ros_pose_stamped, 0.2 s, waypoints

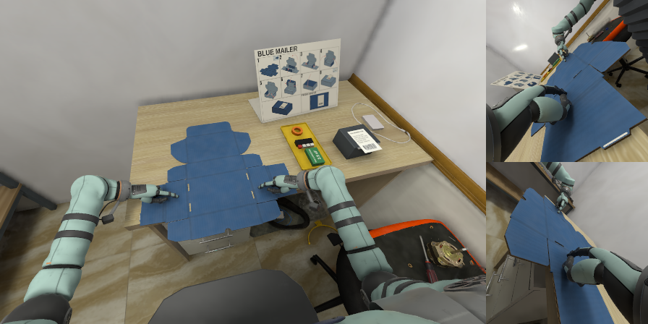R 431 -213 -7, 13 21 -97, 53 81 24, 0, tips 28 66 80, 25 95 100, 5 34 53. L 474 185 -7, 4 -24 -97, -17 96 -24, 0, tips 28 -65 79, 25 -95 101, 5 -33 54. Base. Head -12 47. Camera 123 -16 620, 59 -14 -80, -21 -98 2
right_pose: {position: {x: 0.4314, y: -0.2130, z: -0.0067}, orientation: {x: 0.282, y: 0.952, z: 0.118, w: 0.033}}
right_gripper: {position: 0.0000}
right_thumb: {thumb_x: 0.0279, thumb_y: 0.0658, thumb_z: 0.0795}
right_index: {index_x: 0.0255, index_y: 0.0950, index_z: 0.1004}
right_middle: {middle_x: 0.0048, middle_y: 0.0337, middle_z: 0.0534}
left_pose: {position: {x: 0.4736, y: 0.1850, z: -0.0066}, orientation: {x: -0.086, y: 0.989, z: -0.122, w: 0.012}}
left_gripper: {position: 0.0000}
left_thumb: {thumb_x: 0.0276, thumb_y: -0.0655, thumb_z: 0.0792}
left_index: {index_x: 0.0253, index_y: -0.0953, index_z: 0.1006}
left_middle: {middle_x: 0.0046, middle_y: -0.0333, middle_z: 0.0539}
base: {forward: 0.0000, left: 0.0000, turn_left: 0.000}
head: {pan: -0.209, tilt: 0.819}

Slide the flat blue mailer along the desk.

right_pose: {position: {x: 0.4190, y: -0.2139, z: -0.0110}, orientation: {x: 0.284, y: 0.952, z: 0.108, w: 0.032}}
right_thumb: {thumb_x: 0.0280, thumb_y: 0.0676, thumb_z: 0.0794}
right_index: {index_x: 0.0244, index_y: 0.0803, index_z: 0.1057}
right_middle: {middle_x: 0.0048, middle_y: 0.0337, middle_z: 0.0533}
left_pose: {position: {x: 0.4684, y: 0.1850, z: -0.0101}, orientation: {x: -0.076, y: 0.991, z: -0.114, w: 0.007}}
left_thumb: {thumb_x: 0.0272, thumb_y: -0.0666, thumb_z: 0.0793}
left_index: {index_x: 0.0244, index_y: -0.0808, index_z: 0.1056}
left_middle: {middle_x: 0.0047, middle_y: -0.0333, middle_z: 0.0538}
base: {forward: 0.0003, left: -0.0006, turn_left: 0.000}
head: {pan: -0.198, tilt: 0.814}
